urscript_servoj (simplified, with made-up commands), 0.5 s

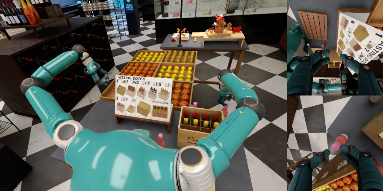R joints 90 59 -83 58 83 -77 -115, 636 -423 221, 22 -25 -94, -67 67 -33, 25, tips 0 -22 145, 12 21 147, -12 21 147. L joints 114 91 -90 88 -42 89 23, 435 316 426, 1 -49 -87, 100 1 1, 26, tips 0 22 146, 12 -21 147, -12 -21 147. Torso joints 484. Base. Camera -211 -205 902, 73 31 -61, 31 -94 -11
right: servoj([1.5783, 1.0359, -1.4411, 1.0050, 1.4400, -1.3383, -2.0136])
right: rq_move(204)
right: set_thumb([0.000, -0.022, 0.145])
right: set_index([0.012, 0.021, 0.147])
right: set_middle([-0.012, 0.021, 0.147])
left: servoj([1.9957, 1.5863, -1.5764, 1.5283, -0.7310, 1.5534, 0.4083])
left: rq_move(203)
left: set_thumb([0.000, 0.022, 0.146])
left: set_index([0.012, -0.021, 0.147])
left: set_middle([-0.012, -0.021, 0.147])
set_torso([0.484])
set_base([0.000, 0.000, 0.0000])

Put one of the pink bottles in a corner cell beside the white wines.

right: servoj([1.5692, 1.0384, -1.4361, 1.0105, 1.4355, -1.3246, -2.0234])
right: set_thumb([0.000, -0.021, 0.145])
right: set_index([0.012, 0.020, 0.146])
left: servoj([1.9976, 1.5875, -1.5754, 1.5287, -0.7312, 1.5547, 0.4090])
set_base([0.000, 0.000, -0.0001])
